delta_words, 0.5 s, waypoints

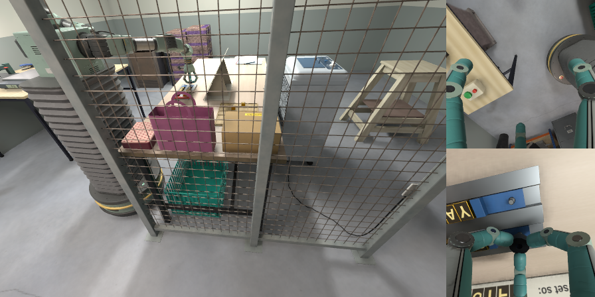R -289 534 1546, 0 100 0, 74 1 67, 22, tips 0 -20 132, 16 9 131, -17 9 132. L -1179 309 1586, 0 100 0, 99 0 -17, 142, tips 0 82 147, 71 -41 147, -71 -41 147. Base. Camera 579, -3 63 78, 100 5 0

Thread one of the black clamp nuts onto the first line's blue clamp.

R right 3 down 11 close 14t500506497i494496498m508495495 L right 0 B500500500
